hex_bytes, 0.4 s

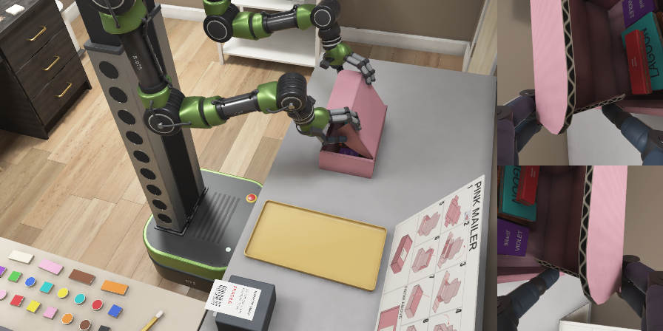R 193 937 935, 85 51 13, 51 -86 1, 45, tips 0 -32 145, 12 32 146, -12 29 146. L 262 939 1132, 59 51 -63, -40 86 32, 48, tips 0 33 146, 12 -34 147, -12 -31 147. Base. Camera 1096, -7 75 66, 100 9 0

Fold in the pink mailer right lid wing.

8336A4861877B2F676BC68008088068007EE7F78007E080083D95185678DB5397FACB80078F7E78008377E580083D7EA800800800
